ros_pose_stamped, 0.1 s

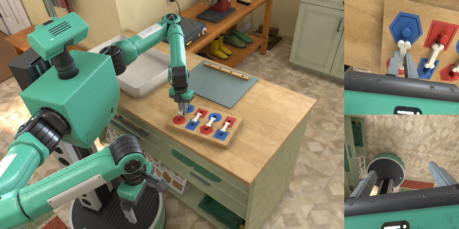R 524 -335 1133, 0 0 -100, 0 -100 0, 110. L 377 304 890, 0 0 -100, 99 -15 1, 12. Base. Camera 850 -692 1882, -35 65 -68, 92 39 -10
right_pose: {position: {x: 0.5235, y: -0.3353, z: 1.1331}, orientation: {x: 1.000, y: 0.000, z: -0.001, w: 0.001}}
right_gripper: {position: 0.1100}
left_pose: {position: {x: 0.3767, y: 0.3039, z: 0.8896}, orientation: {x: 0.758, y: 0.653, z: 0.001, w: 0.002}}
left_gripper: {position: 0.0118}
base: {forward: 0.0000, left: 0.0000, turn_left: 0.000}

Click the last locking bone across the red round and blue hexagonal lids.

right_pose: {position: {x: 0.5232, y: -0.3350, z: 1.1333}, orientation: {x: 1.000, y: 0.000, z: 0.000, w: 0.001}}
left_pose: {position: {x: 0.3776, y: 0.3046, z: 0.8865}, orientation: {x: 0.757, y: 0.653, z: -0.002, w: 0.003}}
left_gripper: {position: 0.0000}
